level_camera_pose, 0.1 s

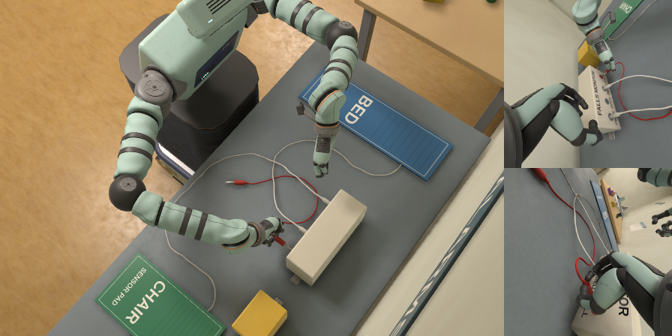R -17 1434 403, 28 93 -23, 63 0 77, 5, tips 14 26 91, 15 48 92, 6 38 53. L 116 1295 559, 19 98 -4, 23 0 97, 14, tips 14 -21 90, 14 -59 91, 5 -36 62. Base. Camera 2280, -6 92 40, 100 6 0
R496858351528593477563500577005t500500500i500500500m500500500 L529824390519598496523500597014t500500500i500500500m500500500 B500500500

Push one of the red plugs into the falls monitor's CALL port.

R496858350529593477563500577000t501513493i502488492 Li500499500
